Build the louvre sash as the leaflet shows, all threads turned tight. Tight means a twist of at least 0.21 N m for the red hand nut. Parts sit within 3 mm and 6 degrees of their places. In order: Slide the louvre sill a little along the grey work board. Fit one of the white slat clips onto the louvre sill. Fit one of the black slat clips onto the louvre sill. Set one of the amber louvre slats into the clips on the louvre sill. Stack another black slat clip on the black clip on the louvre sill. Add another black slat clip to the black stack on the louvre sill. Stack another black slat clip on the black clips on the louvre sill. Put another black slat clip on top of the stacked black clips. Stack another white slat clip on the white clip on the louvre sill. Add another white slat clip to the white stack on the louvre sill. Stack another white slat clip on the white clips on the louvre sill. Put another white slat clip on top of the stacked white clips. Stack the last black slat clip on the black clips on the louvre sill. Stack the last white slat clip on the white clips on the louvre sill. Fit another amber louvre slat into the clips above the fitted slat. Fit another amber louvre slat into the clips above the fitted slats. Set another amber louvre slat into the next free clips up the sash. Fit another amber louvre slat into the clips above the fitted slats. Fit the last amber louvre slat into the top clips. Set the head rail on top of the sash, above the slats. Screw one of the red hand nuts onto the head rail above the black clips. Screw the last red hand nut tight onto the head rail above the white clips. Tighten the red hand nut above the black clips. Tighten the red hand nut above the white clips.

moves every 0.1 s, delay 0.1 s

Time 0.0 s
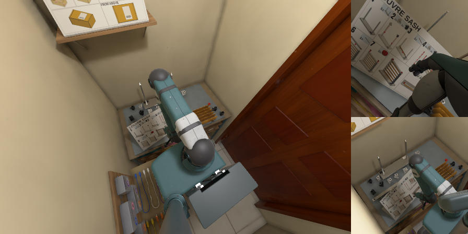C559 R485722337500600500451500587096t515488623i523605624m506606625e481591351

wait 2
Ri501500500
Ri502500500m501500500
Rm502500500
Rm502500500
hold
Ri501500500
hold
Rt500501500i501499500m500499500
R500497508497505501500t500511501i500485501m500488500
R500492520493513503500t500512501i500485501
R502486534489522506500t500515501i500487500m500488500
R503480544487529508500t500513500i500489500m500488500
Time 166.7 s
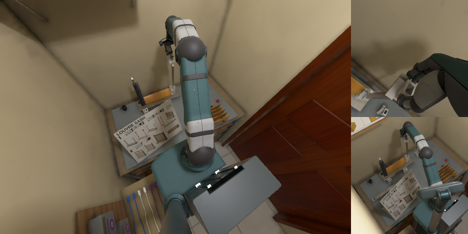C559 R490624448519598493460514591028t514525624i523568625m506568625e511555341

R501512500
R501512501
R502513501
R502513501
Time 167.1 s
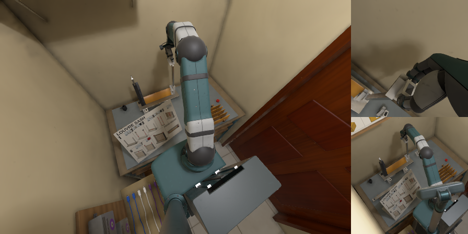C559 R490630448518598495461512591028t514525624i523568625m506568625e511555341

R503514501
R503516501
R503520501501500500500
R502523500503498499500
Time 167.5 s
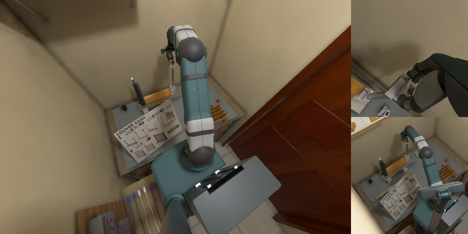C559 R491636449518598495461512591028t514525624i523568625m506568625e511557342

R501526498507493497500
R500528497511488494500
R499530497512487493500
R499530498511489493500
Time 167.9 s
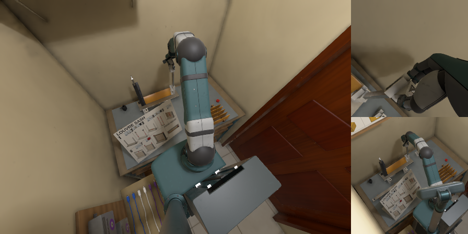C559 R492647449523597508451504587028t513525624i523568625m506568625e511557342

R499535499507493496500
R499543499
R499549500
R499550500
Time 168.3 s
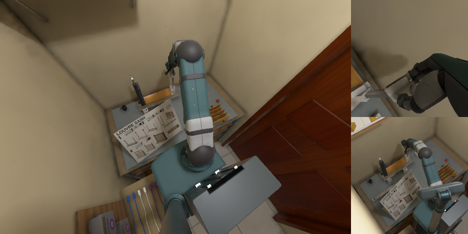C559 R492661449527595519445499583028t514525624i523568625m506567625e510560345

R499548500
R499544500
R499533500
R499523500
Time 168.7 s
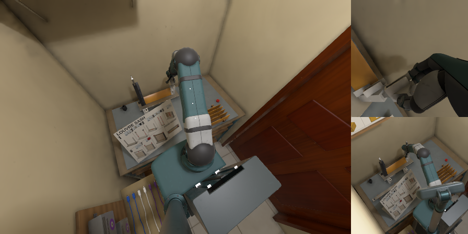C559 R492680449527595518445500583028t514525624i523568625m506567625e509569351

R499515500
R499512500t501509499i500495499m500497499
R499509500t500503500i500498500m500499500
R499505500t500499500i500501500m500501500
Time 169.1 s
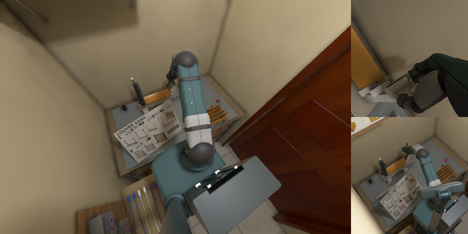C559 R492686449527595518445500583029t514524624i523568625m506567625e508574354

Rt500497500i500504500m500504500
Rt500495500i500505500m500505500
Rt501489500i500511500m500511500
R500500500t501493500i500508500
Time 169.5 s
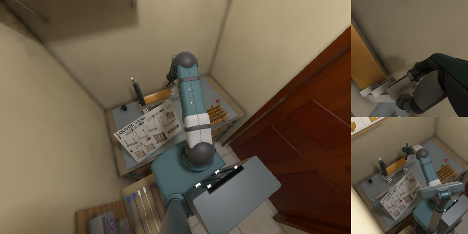C559 R492687449527595518445500583040t514519624i523574626m506573625e508575354

hold
Rm501502500
R499498500
R496487497500499500500
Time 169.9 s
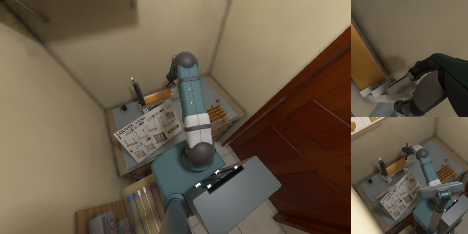C559 R492687449527595518445500583050t515515624i523579626m506580625e508575354

R493475492500498499500t500499501i500501500m500501500
R490471482500495498500
R491475472500493497500t500499500
R502484464501494496500
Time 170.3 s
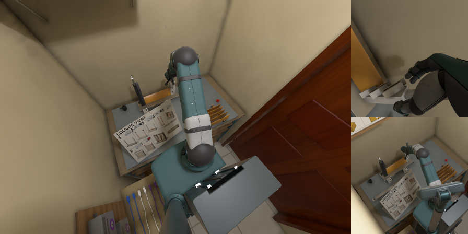C559 R489678444528594520441500580052t515514625i524580626m507580625e508568350

R517493462501496496500
R534502470500501496500
R546509485500505498500
R550518507501508499500
